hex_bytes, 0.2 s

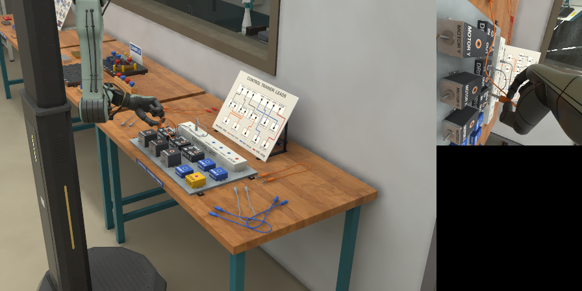R -232 920 2087, 72 49 -49, 56 0 83, 1, tips 25 41 129, 27 68 131, 8 55 75, -13 52 67. Base. Camera 1078, 0 44 90, 100 -1 0

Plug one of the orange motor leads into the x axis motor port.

8087FC80D800800800FFF7F37B48347EF84182A800800800800800800800800800
